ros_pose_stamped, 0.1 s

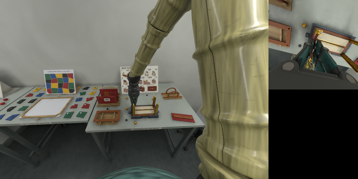R 636 -154 137, 1 1 -100, -21 -98 -1, 10. Base. Camera 134 -23 648, 78 -21 -59, -26 -97 0
pose: {position: {x: 0.6361, y: -0.1541, z: 0.1372}, orientation: {x: -0.994, y: 0.106, z: -0.005, w: 0.004}}
gripper: {position: 0.0100}
base: {forward: 0.0000, left: 0.0000, turn_left: 0.000}

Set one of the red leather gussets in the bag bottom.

pose: {position: {x: 0.6354, y: -0.1539, z: 0.1370}, orientation: {x: -0.994, y: 0.106, z: -0.006, w: 0.004}}
gripper: {position: 0.0272}
base: {forward: 0.0001, left: 0.0000, turn_left: 0.000}
